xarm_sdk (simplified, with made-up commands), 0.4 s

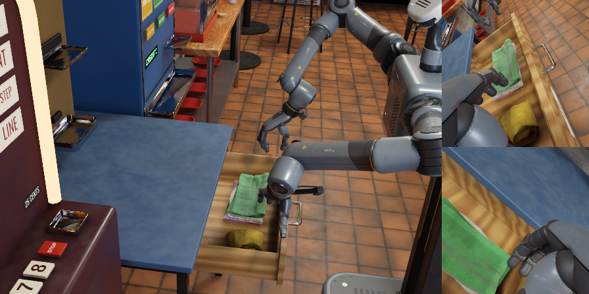R 467 -157 808, -12 -1 -99, 99 4 -12, 38, tips 17 19 123, 26 74 125, 6 74 124, -15 74 121. L 436 305 831, 0 6 -100, -21 98 6, 96, tips 17 36 107, 32 -130 106, 6 -131 108, -21 -131 104. Base. Camera 455 1499 1705, 11 -87 -48, -99 -14 3
right.set_servo_cartesian([467.0, -157.2, 807.7, -173.3, 0.1, 92.5])
right.set_gripper_position(338)
right.move_thumb(17.0, 19.2, 123.4)
right.move_index(26.0, 74.0, 124.9)
right.move_middle(5.6, 73.9, 124.2)
right.move_ring(-15.0, 73.8, 120.8)
left.set_servo_cartesian([436.2, 305.4, 831.0, 176.4, 0.5, -168.1])
left.set_gripper_position(850)
left.move_thumb(16.6, 36.1, 107.2)
left.move_index(31.8, -130.1, 106.1)
left.move_middle(5.6, -131.0, 107.7)
left.move_ring(-20.5, -130.7, 103.6)
base.move(0.0, 0.0, 0.0)

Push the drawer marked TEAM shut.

right.set_servo_cartesian([467.1, -157.2, 807.8, -173.3, 0.1, 92.5])
right.set_gripper_position(337)
right.move_thumb(16.9, 18.9, 123.5)
right.move_index(26.1, 74.6, 125.2)
right.move_middle(5.6, 73.8, 124.2)
right.move_ring(-14.9, 73.7, 121.1)
left.set_servo_cartesian([436.1, 305.5, 831.0, 176.4, 0.7, -168.1])
left.move_thumb(16.6, 36.9, 106.4)
left.move_index(31.5, -130.2, 106.0)
left.move_middle(5.6, -131.2, 107.8)
left.move_ring(-20.8, -130.6, 103.4)
base.move(-42.6, 0.0, 0.3)
